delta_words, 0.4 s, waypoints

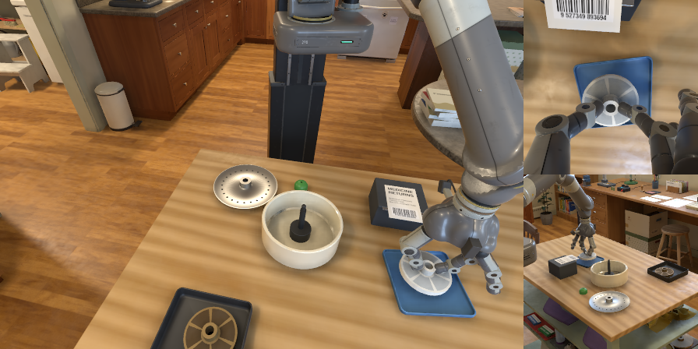R 351 528 319, 0 100 -1, 98 0 -21, 20, tips 0 -23 175, 30 109 169, 0 21 177, -30 108 169. Base. Camera 594, 0 66 75, 100 0 0

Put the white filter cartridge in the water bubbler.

R left 74 up 54 away 34 tipaway 0 close 15t500524490i500490506m500465482r500488507 B500500500
